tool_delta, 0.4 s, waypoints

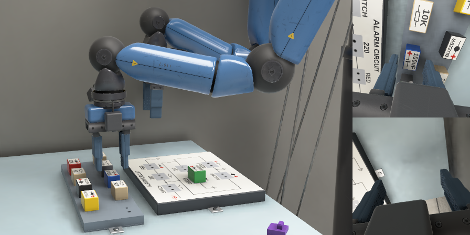R -64 278 1349, -4 100 -1, -22 0 97, 94. L -136 331 1057, 0 100 0, -95 0 -31, 44. Camera 1197, 0 22 98, 100 0 0

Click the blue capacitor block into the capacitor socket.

R500500500 L500499522500500500500
